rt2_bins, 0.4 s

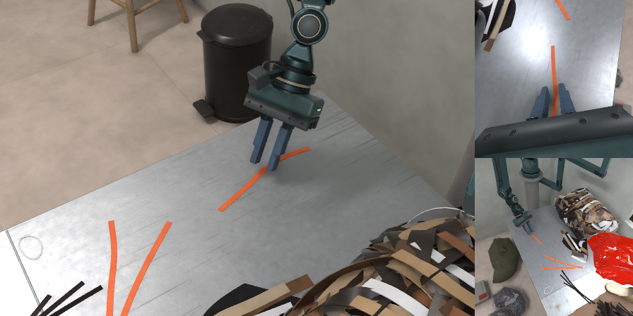R 323 267 27, 0 54 -84, 100 -1 0, 20. Camera 38 809 686, 36 -58 -73, -85 -53 0

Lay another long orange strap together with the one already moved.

0 143 182 150 131 129 154 210
